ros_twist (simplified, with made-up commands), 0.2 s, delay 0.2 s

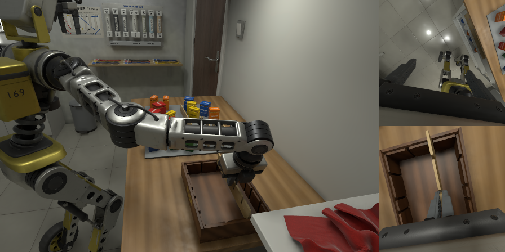R 180 -709 76, 25 26 -93, 72 -70 0, 4. L 325 240 411, 0 0 -100, 0 -100 0, 110. Base. Camera -294 -850 507, 75 47 -47, 55 -83 4

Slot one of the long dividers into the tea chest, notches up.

right_twist: {linear: {x: -0.003, y: 0.001, z: -0.058}, angular: {x: 0.00, y: 0.00, z: 0.00}}
right_gripper: {position: 0.000}
left_twist: {linear: {x: 0.000, y: 0.000, z: 0.000}, angular: {x: 0.00, y: 0.00, z: 0.00}}
left_gripper: {position: 0.110}
cmd_vel: {linear: {x: 0.000, y: 0.000}, angular: {z: 0.00}}
